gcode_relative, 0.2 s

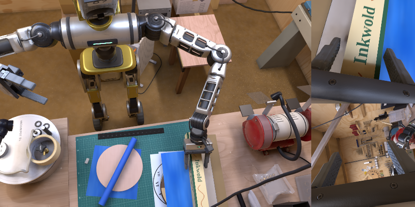R 393 -185 454, 53 85 0, 0 0 -100, 79. L 607 321 62, 69 -7 -72, -11 -99 0, 75. Camera 732 46 1043, -40 14 -90, 18 98 8

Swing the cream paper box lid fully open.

G4 P0
